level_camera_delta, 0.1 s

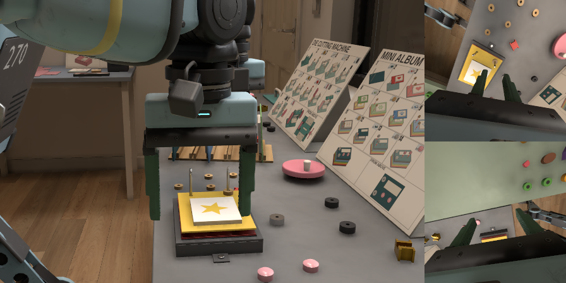R -13 203 460, 0 100 -1, -99 0 -12, 87. L 28 198 752, 1 100 0, 92 -1 38, 34. Base. Camera 348, 0 27 96, 100 0 0

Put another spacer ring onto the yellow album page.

L497445507500502501500 B500500500
